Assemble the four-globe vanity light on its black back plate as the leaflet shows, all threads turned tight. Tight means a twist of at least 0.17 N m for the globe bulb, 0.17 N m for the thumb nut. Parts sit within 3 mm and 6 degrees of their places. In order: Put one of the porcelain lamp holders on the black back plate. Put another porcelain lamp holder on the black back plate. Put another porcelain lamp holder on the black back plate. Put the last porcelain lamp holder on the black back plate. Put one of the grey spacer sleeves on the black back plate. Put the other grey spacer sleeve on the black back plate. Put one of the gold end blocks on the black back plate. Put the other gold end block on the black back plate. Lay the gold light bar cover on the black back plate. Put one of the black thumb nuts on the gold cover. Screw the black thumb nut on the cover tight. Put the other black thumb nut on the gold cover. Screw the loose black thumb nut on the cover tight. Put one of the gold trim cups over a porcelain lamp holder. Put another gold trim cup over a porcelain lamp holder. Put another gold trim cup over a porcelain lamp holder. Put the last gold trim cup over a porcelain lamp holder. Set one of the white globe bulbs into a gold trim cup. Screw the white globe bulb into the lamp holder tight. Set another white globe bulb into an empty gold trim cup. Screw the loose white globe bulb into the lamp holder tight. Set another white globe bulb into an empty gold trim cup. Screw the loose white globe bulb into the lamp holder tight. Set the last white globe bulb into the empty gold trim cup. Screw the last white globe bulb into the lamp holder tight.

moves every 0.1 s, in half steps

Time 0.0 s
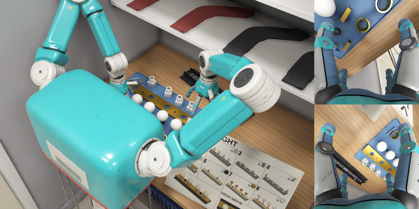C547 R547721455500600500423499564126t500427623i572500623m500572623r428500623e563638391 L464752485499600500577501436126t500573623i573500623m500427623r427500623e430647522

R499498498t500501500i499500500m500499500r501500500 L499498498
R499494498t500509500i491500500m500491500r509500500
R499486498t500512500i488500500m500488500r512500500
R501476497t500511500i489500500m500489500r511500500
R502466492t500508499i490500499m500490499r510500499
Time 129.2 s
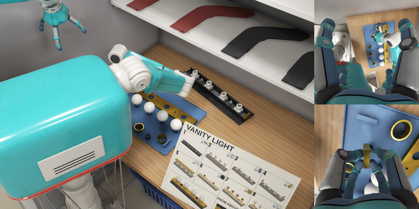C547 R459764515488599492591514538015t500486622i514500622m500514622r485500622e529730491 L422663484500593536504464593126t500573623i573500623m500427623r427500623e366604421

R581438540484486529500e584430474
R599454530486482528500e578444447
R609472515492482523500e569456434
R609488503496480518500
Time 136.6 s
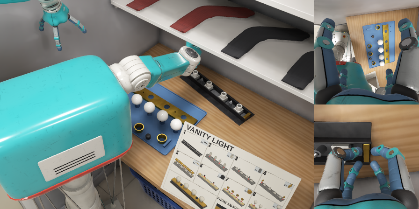C547 R545776575498600501507499600027t500480623i520500623m500520623r480500623e533710504 L423663484500593536504464593126t500573623i573500623m500427623r427500623e366604421

Rt500499500i501500500
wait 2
R487494498t500497500i503500500m500504500r497500500
R469492497499498498500t500489500i512500500m500512500r488500500
R444492490500496496500t500481500i520500500m500520500r480500500
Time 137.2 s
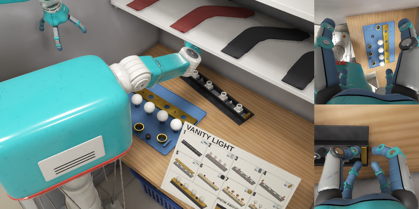C547 R541775575499600500507500600034t500476623i523500623m500523623r477500623e534711503 L423663484500593536504464593126t500573623i573500623m500427623r427500623e366604421

R420492480500494496500t500475500i526500500m500526500r474500500
R409490464498492497500t500474500i528500500m500528500r472500500
R413488446499492498500i520500500
R431488424499492503500
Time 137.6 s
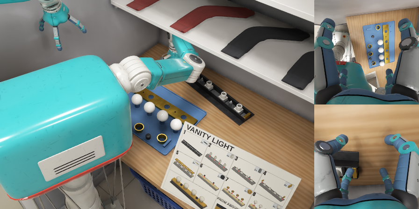C547 R523774567502600500501500600092t500447624i552500624m500552624r448500624e539714496 L422663484500593536504464593126t500573623i573500623m500427623r427500623e366604421

R447488408499492507500
R458488400501492506500
R462486398502492503500t500499500
R463486400501492502500
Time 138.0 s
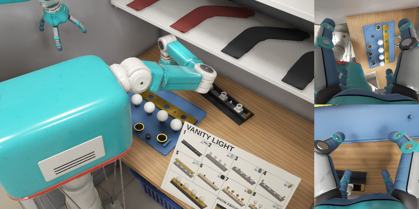C547 R513772545499600500495500600100t500444623i556500624m500557623r443500624e549713481 L423663484500593536504464593126t500573623i573500623m500427623r427500623e366604421

R464486399500492500500
R473488401499492498500
R480488410499494498500
R488492433498496501500
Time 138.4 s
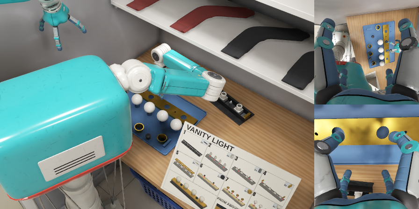C547 R507770523500600500490500599100t500443623i556500623m500557623r443500624e555711468 L423663484500593536504464593126t500573623i573500623m500427623r427500623e366604421

R496496459
R498498480500498500500
hold
hold
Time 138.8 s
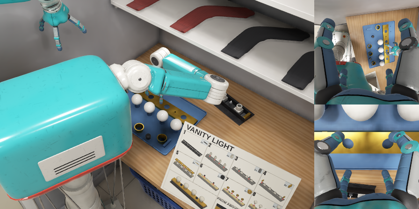C547 R506770518500600500488500599100t500443623i556500623m500557623r443500624e556710464 L423663484500593536504464593126t500573623i573500623m500427623r427500623e366604421

hold
R497508499
R495520498498500501500
R495532498
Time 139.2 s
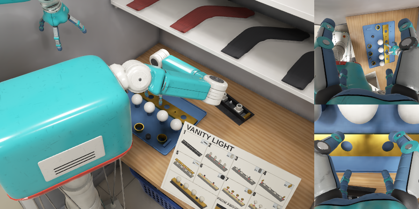C547 R506773518500600500489500599100t500443623i556500623m500557623r443500624e555712464 L423663484500593536504464593126t500573623i573500623m500427623r427500623e366604421

R497540499
R499544498
R501542497
R501532497
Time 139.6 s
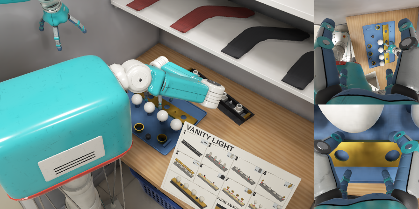C547 R505782518500600500489500599100t500443623i556500623m500557623r443500624e553716463 L423663484500593536504464593126t500573623i573500623m500427623r427500623e366604421

R499522498
R500510500500498500500
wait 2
Rt500505500i497500500m500496500r503500500
Ri496500500m500495500r504500500
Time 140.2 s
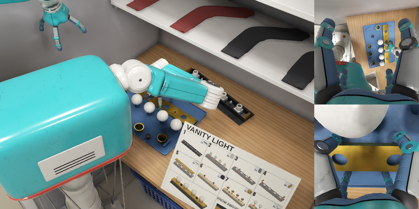C547 R505785518499600500488500599100t500444623i557500623m500557623r444500624e553717463 L422663484500593536504464593126t500573623i573500623m500427623r427500623e366604421

Rt500505500
Ri495500500m500495500r504500500
Ri495500500m500495500r504500500
Rt500501500i495500500m500495500r504500500
Rt500502500i495500500m500495500r504500500
Ri495500500m500494500r504500500
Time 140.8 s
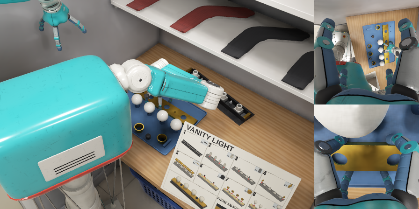C547 R505785518499600500488500599087t500450623i550500623m500550623r450500623e553717463 L422663484500593536504464593126t500573623i573500623m500427623r427500623e366604421

Rt500503500i495500500r504500500
Rt500499500i499500500m500499500r500500499
Rt500506500i488500500m500489500r511500499
Rt500514499i477500497m500477497r522500497
R500496500t500521497i470500494m500470494r529500494
R500484500t500519497i471500494r527500495
R502468499
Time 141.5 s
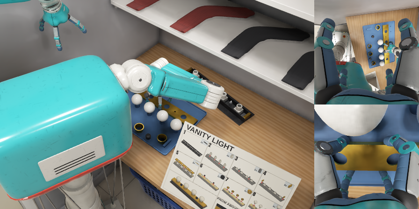C547 R505783518500600499488501599080t500452623i547500623m500546623r454500623e553717463 L423663484500593536504464593126t500573623i573500623m500427623r427500623e366604421

R512450500499502498500
R527436499
R555438492497504499500
R579448486495506498500
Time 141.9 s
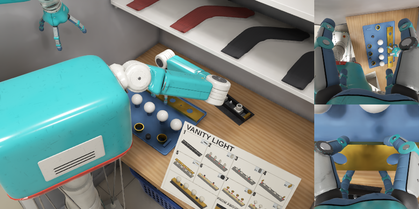C547 R514771516500600497490503599080t500452623i547500623m500546623r454500623e557709461 L422663484500593536504464593126t500573623i573500623m500427623r427500623e366604421

R597460481496508497500
R604472477500508500500
R605480474503508501500
R605484474503508501500
